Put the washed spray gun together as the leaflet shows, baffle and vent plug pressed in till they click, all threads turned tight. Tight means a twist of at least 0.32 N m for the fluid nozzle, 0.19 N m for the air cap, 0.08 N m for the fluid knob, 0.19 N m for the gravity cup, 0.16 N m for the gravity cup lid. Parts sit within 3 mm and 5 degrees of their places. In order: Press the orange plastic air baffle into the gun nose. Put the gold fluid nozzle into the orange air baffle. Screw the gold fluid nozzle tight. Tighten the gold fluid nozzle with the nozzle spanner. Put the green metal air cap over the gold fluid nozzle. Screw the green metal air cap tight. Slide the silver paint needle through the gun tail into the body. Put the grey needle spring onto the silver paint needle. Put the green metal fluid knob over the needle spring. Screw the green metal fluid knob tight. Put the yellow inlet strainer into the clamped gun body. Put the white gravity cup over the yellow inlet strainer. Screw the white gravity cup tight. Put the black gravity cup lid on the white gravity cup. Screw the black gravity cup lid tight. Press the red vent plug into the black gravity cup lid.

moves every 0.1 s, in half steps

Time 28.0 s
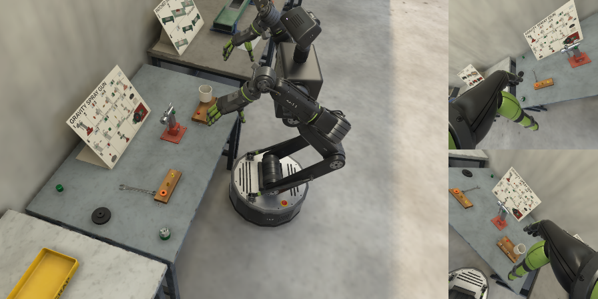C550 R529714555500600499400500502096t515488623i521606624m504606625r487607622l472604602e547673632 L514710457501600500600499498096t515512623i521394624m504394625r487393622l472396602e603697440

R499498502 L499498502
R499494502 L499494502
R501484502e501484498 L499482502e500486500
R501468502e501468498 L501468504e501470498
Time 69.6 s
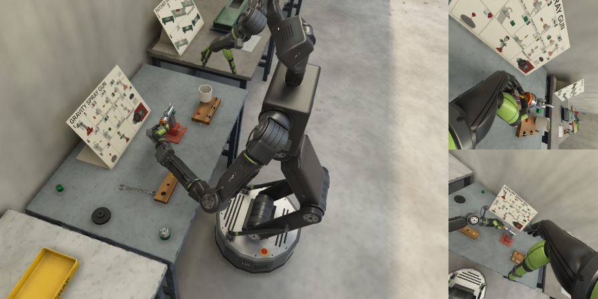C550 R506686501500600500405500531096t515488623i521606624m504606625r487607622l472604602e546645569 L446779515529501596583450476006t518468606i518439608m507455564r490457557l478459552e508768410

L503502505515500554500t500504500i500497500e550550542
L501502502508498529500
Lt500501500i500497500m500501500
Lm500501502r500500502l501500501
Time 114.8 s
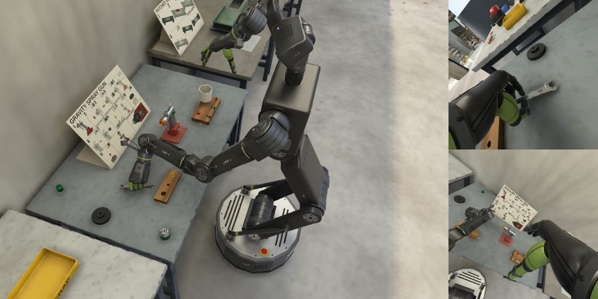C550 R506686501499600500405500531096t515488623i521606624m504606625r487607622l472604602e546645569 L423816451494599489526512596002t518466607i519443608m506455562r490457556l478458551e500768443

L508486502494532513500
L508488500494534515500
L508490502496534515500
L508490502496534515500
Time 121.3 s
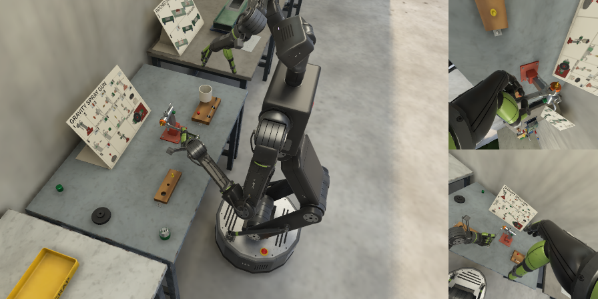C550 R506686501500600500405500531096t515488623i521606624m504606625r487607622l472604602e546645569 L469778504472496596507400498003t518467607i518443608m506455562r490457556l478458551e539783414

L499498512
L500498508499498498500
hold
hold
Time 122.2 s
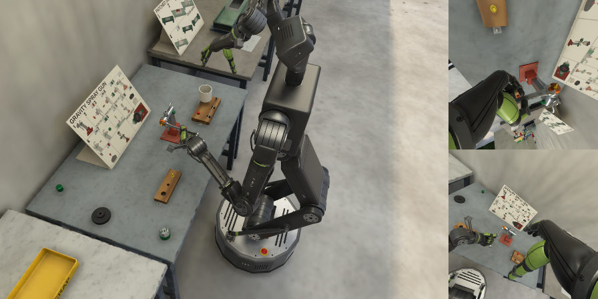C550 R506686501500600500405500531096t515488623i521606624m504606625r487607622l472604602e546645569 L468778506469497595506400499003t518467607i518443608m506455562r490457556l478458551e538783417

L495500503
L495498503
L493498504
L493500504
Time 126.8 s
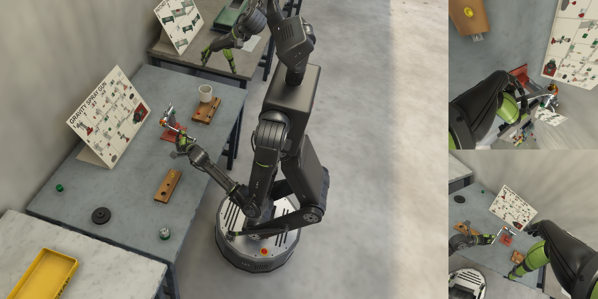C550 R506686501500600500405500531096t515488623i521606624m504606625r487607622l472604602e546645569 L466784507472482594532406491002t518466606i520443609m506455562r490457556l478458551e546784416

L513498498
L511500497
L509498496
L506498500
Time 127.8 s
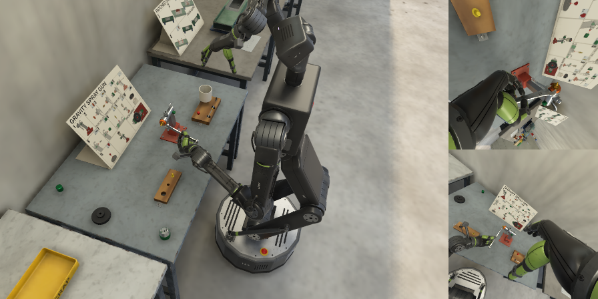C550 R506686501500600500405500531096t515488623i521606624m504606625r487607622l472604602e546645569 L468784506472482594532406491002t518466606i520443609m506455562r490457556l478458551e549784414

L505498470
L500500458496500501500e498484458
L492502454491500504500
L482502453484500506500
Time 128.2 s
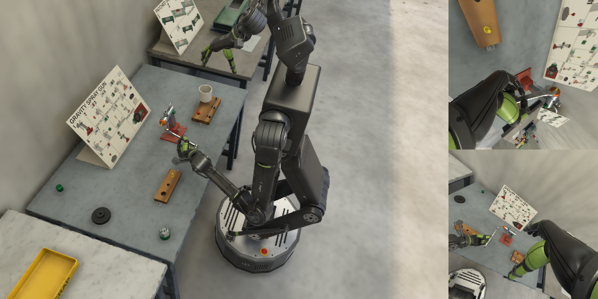C550 R506686501499600500405500531096t515488623i521606624m504606625r487607622l472604602e546645569 L468785498472485595532406494002t518466606i520443609m506455562r490457556l478458551e549781406

L475504457477500508500
L473506465470498510500
L470508468466498511500
L469508470464498510500
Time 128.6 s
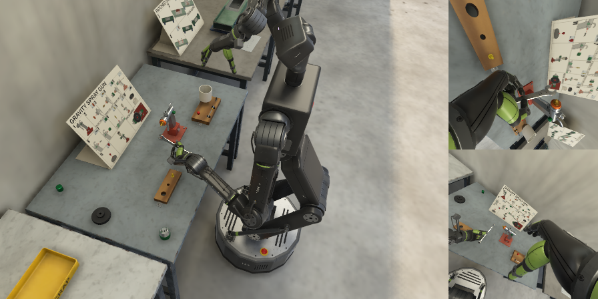C550 R506686501499600500405500531096t515488623i521606624m504606625r487607622l472604602e546645569 L461788489472503596539409514002t518466606i520443609m506455562r490457556l478458551e544779402

L469506470464498510500
L471508471466498511500
L471508471464498510500
L471508471463498512500
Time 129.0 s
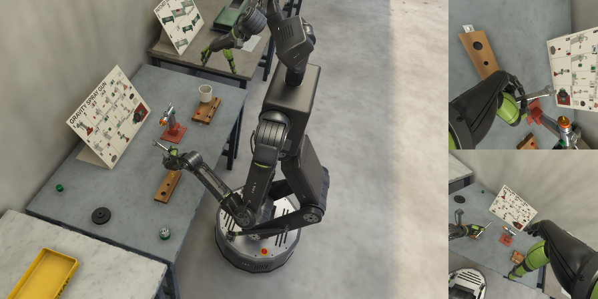C550 R506686501499600500405500531096t515488623i521606624m504606625r487607622l472604602e546645569 L455790483470523593545418535002t518466606i520443609m506455562r490457556l478458551e537777401

L469508470463498512500
L470508473466498511500e468490497
L470506473466498511500t502491496i501510494e468488497
L471506471464498510500e470490502
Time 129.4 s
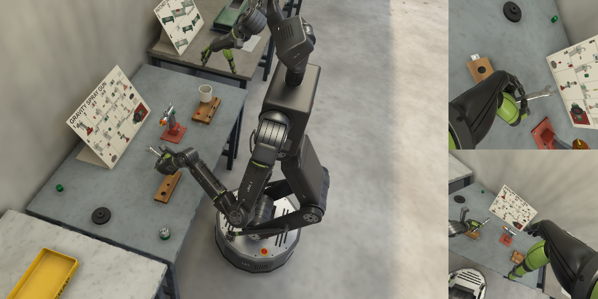C550 R506686501500600500405500531096t515488623i521606624m504606625r487607622l472604602e546645569 L447794475466546582552437557002t518466606i520443609m506455562r490457556l478458551e530775401

L470508473464498510500e474494505
L472510473465498513500e474494505
L470510473465498513500
L470508473466498511500
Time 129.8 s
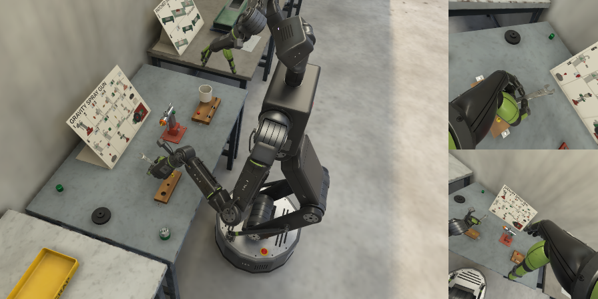C550 R506687501500600500405500531096t515488623i521606624m504606625r487607622l472604602e546645569 L440797469460563567556459572002t519467607i519443609m506455562r490457556l478458551e525774402

L472510473464498510500
L472510473464498510500
L472510475466498511500
L470510473465498513500
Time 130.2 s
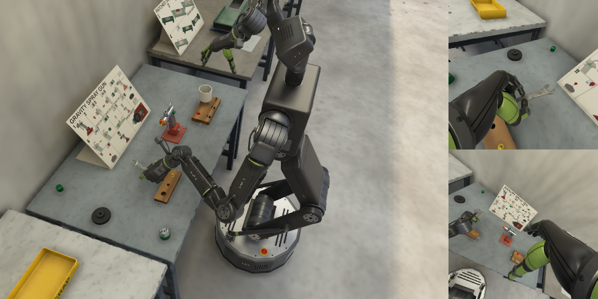C550 R506686501499600500405500531096t515488623i521606624m504606625r487607622l472604602e546645569 L433800462454575548557484580003t519467607i519443609m506455562r490457556l478458551e520773404

L470510473465498513500e479492508
L474512476466496509500
L475512478469494506500
L480516484477488502500
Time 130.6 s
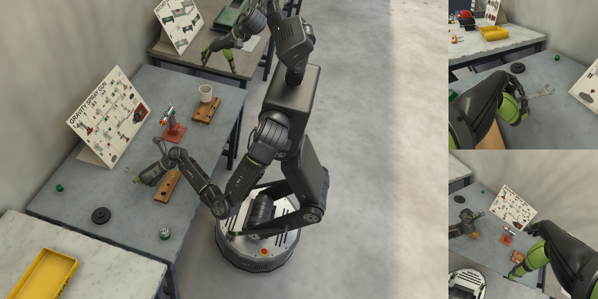C550 R506686501499600500405500531096t515488623i521606624m504606625r487607622l472604602e546645569 L426804455448581527556509582003t519467607i519443609m506455562r490457556l478458551e516772407

L482516489485480496500
L487518494491474489500
L490520497496470486500
L492520498498468485500
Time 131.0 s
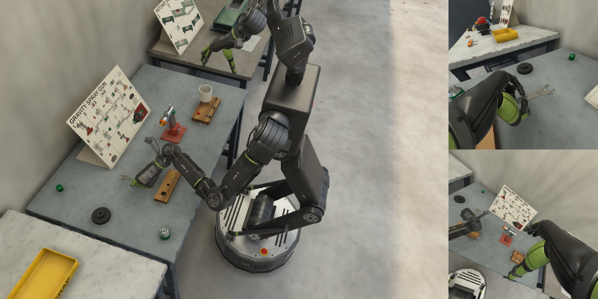C550 R506686501499600500405500531096t515488623i521606624m504606625r487607622l472604602e546645569 L423808453449585513544513589003t518467607i519443609m506455562r490457556l478458551e512773417

L494520500498468485500
L496522501498472487500
L498526501499478489500
L498524499500486494500
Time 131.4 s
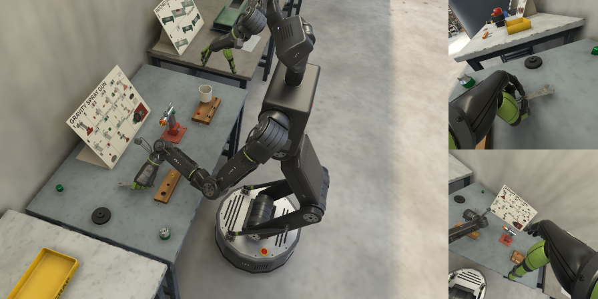C550 R506686501500600500405500531096t515488623i521606624m504606625r487607622l472604602e546645569 L421815452458591500523510597003t518467607i519443609m506455562r490457556l478458551e507773429

L500522500501492498500
L502516501
L502510501e494496500
L502504501e494496498
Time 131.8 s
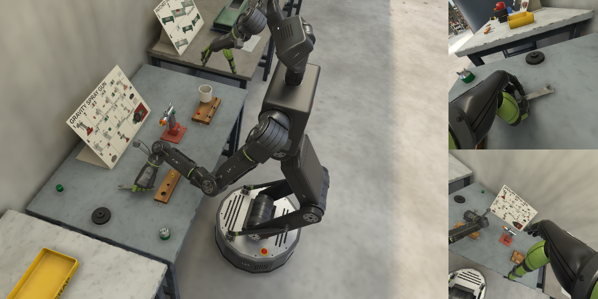C550 R506686501499600500405500531096t515488623i521606624m504606625r487607622l472604602e546645569 L421819452459591499520510598003t519467607i519443609m506455562r490457556l478458551e506773431

hold
hold
hold
L502498501
L502502501
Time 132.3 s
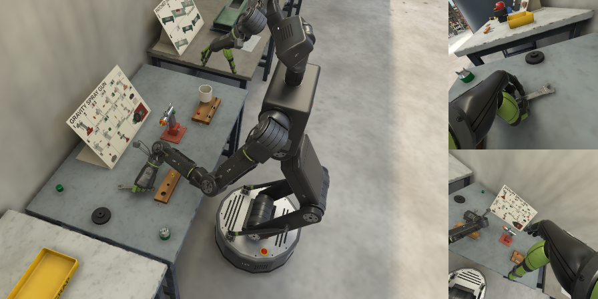C550 R506686501500600500405500531096t515488623i521606624m504606625r487607622l472604602e546645569 L421819452459591499520510598003t519467607i519443609m506455562r490457556l478458551e506772431

L502504501
L502504501
L502504501
L504504501
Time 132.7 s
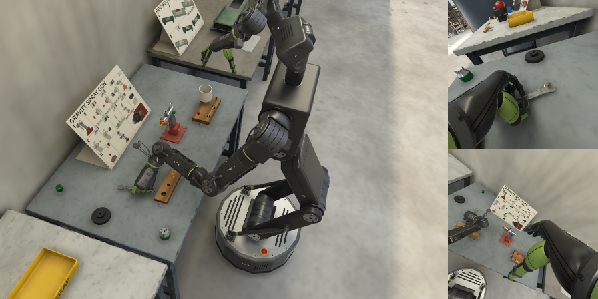C550 R506686501500600500405500531096t515488623i521606624m504606625r487607622l472604602e546645569 L421821452459591499520510598003t519467607i519443609m506455562r490457556l478458551e506773431

L504504501t501490494i501509494
L502504501
L502506501
L502506501
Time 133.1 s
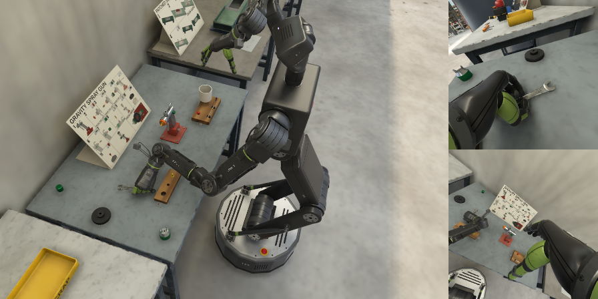C550 R506686501499600500405500531096t515488623i521606624m504606625r487607622l472604602e546645569 L421822452458591499520510598002t519466606i519442609m506455562r490457556l478458551e506773432

L502496501
hold
hold
hold
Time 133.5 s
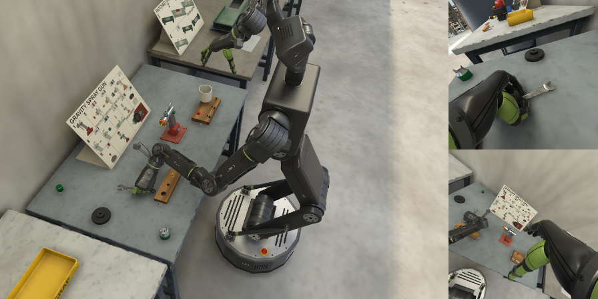C550 R506686501500600500405500531096t515488623i521606624m504606625r487607622l472604602e546645569 L421822452459591499520510598002t519466606i519442609m506455562r490457556l478458551e506773432

hold
hold
Lt500493497i501507496
Lt500498499i500502499
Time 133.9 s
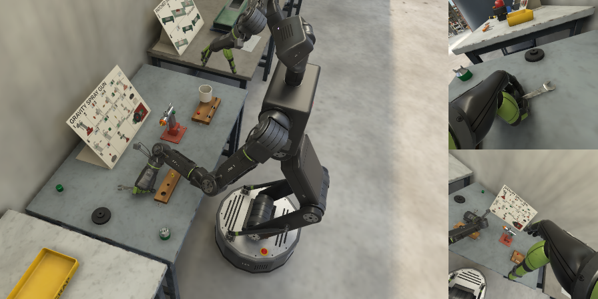C550 R506686501499600500405500531096t515488623i521606624m504606625r487607622l472604602e546645569 L421822452459591499520510598003t519466606i518442609m506455562r490457556l478458551e506773432

Lt500501500i500499500
Lt500504500i500496500
Lt500506500i500494500
Lt500503500i500494500m500501504r500501502l500501501
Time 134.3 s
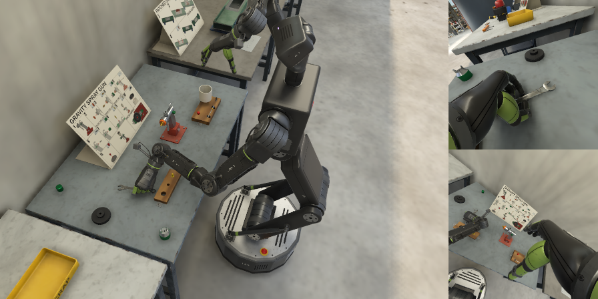C550 R506686501499600500405500531096t515488623i521606624m504606625r487607622l472604602e546645569 L421822452459591499520510598010t519471606i518438609m506455563r490457556l478458551e506773432

Lt499500500i499497499m500501506r500502506l501502505
Lm500500506r500501505l500501504
Lm500500506r500501503l501502504
Lm500500505r500500502l501502503
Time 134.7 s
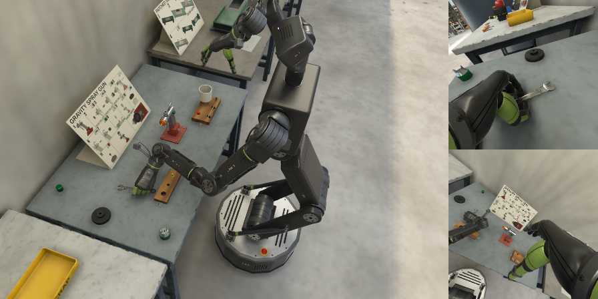C550 R506686501500600500405500531096t515488623i521606624m504606625r487607622l472604602e546645569 L421822452459591499520510598009t518470606i518436608m506456571r490459561l479461556e506773432

Lm500501504r500500502l501501503
Lm500500502r500500502
Lm500500501r500500502
L502496501m500500501r500500502l500500501
L502490501l500500501
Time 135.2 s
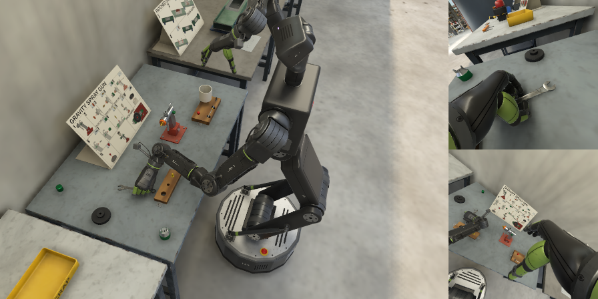C550 R506686501500600500405500531096t515488623i521606624m504606625r487607622l472604602e546645569 L421822452459591499520510598009t518470606i518436608m507457574r490459565l479461559e506773432

L502482501r500501501l500500501
L502470501r500501501
L505462497499502498500t500501500i500499500
L508460494499504498500
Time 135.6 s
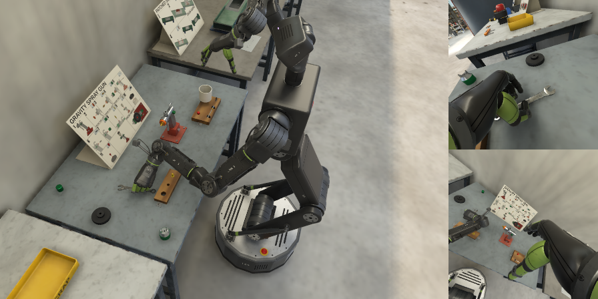C550 R506686501500600500405500531096t515488623i521606624m504606625r487607622l472604602e546645569 L421816452460591499521510597010t518471606i518435608m507457574r490460566l479461559e506772430

L512464487499508498500t499504500i499497500
L516470480497512497500
L519478472495516494500t499505500i499495500
L522484469495520494500
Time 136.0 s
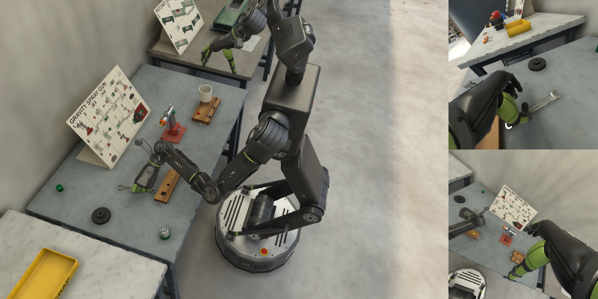C550 R506686501500600500405500531096t515488623i521606624m504606625r487607622l472604602e546645569 L424811447463593501531512594017t517475606i517431608m507457574r490460566l479461559e508772423

L523486469495522494500t499505500i499495500
L523486469496520493500
L523486469496520493500t500505500i500495499e517486442
L524486467495520494500
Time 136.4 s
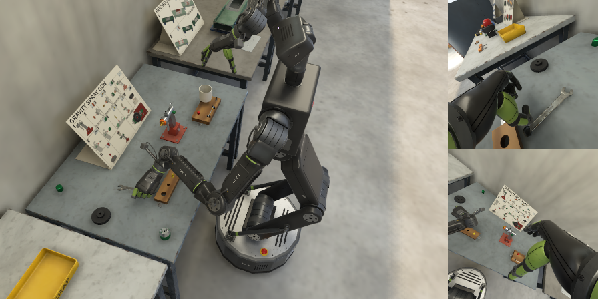C550 R506686501500600500405500531096t515488623i521606624m504606625r487607622l472604602e546645569 L429808441467594503544512589023t516480606i516426608m507457574r490460566l479461559e512771410

L524486467495520494500t499505501i499495500
L523488469496520493500i499497501
L523488469496520493500t499505505i499495505
L524486467495520494500
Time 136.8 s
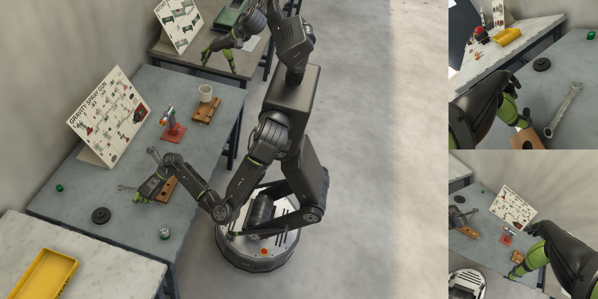C550 R506686501500600500405500531096t515488623i521606624m504606625r487607622l472604602e546645569 L434806433473596505559513580033t515486610i515419611m507456574r490460566l479461559e517767398

L524486467495522494500t500504505i500495507
L523486469496522493500t500504505i500497505
L523486469496520493500t500504505i500496507
L523486469496520493500t500503506
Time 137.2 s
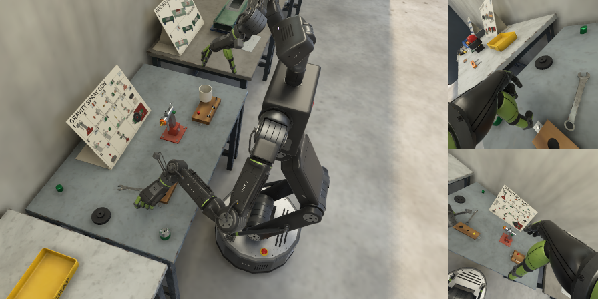C550 R506686501500600500405500531096t515488623i521606624m504606625r487607622l472604602e546645569 L438804426478597506570512570040t515491615i515415618m507456574r490460566l479461559e521760387

L523486469495520494500t500503505i500497505e515452448
L523486469495520494500t502503506i500497505
L523486469496520493500t500504505i500495505
L524486467496520493500t502504503
